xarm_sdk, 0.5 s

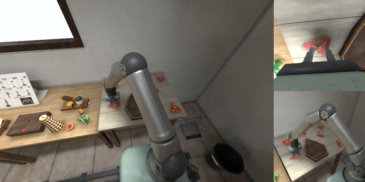R 506 246 41, 0 0 -100, 0 -100 0, 38. Camera 10 137 733, 65 -11 -75, -17 -99 0
arm.set_servo_cartesian([506.2, 246.2, 40.9, -179.9, 0.0, 0.0])
arm.set_gripper_position(297)

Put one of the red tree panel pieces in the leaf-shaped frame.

arm.set_servo_cartesian([504.1, 246.8, 27.7, -180.0, 0.0, 0.0])
